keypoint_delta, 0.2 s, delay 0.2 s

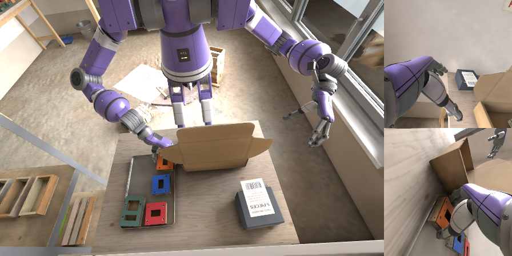R -183 665 308, 0 83 -56, 100 0 0, 71, tips 15 4 125, 24 91 126, 6 90 125, -10 41 65. L 300 500 322, -65 71 -27, -30 9 95, 96, tips 15 12 123, 21 -106 124, 4 -106 125, -13 -107 122. Base. Camera 690, -9 81 58, 99 10 0

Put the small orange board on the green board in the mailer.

R500473499520500500479500500t501513500i500492500m500491499r500500495 B500500500
